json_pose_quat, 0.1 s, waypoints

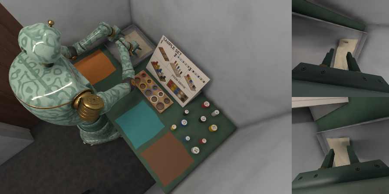R 588 11 70, 55 -9 -83, -82 11 -56, 40. L 590 202 69, 56 -6 -82, 82 -11 57, 41. Base. Camera 91 -579 1164, 24 24 -94, 70 -71 -1
{"right": {"position": [0.588, 0.011, 0.070], "rotation": [0.188, -0.630, 0.720, -0.224], "gripper": 0.040}, "left": {"position": [0.590, 0.202, 0.069], "rotation": [0.217, 0.719, 0.629, 0.201], "gripper": 0.041}, "base": [0.000, 0.000, 0.000]}

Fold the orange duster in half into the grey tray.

{"right": {"position": [0.568, 0.011, 0.099], "rotation": [0.195, -0.625, 0.719, -0.235]}, "left": {"position": [0.577, 0.201, 0.098], "rotation": [0.214, 0.720, 0.628, 0.204]}, "base": [0.000, 0.000, 0.001]}
